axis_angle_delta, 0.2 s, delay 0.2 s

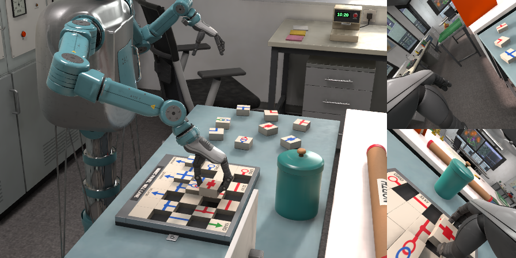R 469 -530 80, 0 1 -100, 98 -21 0, 44, tips 15 16 124, 20 75 125, 3 75 125. L 361 421 182, 0 0 -100, -97 -26 0, 96, tips 15 12 123, 21 -106 124, 4 -106 125. Base. Camera 579 -1830 789, -11 91 -39, 99 12 1

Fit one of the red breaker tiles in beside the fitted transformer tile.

right position: -0.1 -0.7 -0.2; rotation: -0.34 -0.14 0.93 1.7; gripper: 2.9; thumb: 0.2 3.4 -1.0; index: 0.0 -2.4 -0.6; middle: 0.1 -1.3 -0.4
left position: 0.0 0.0 0.0
base: 0.0 0.0 0.0
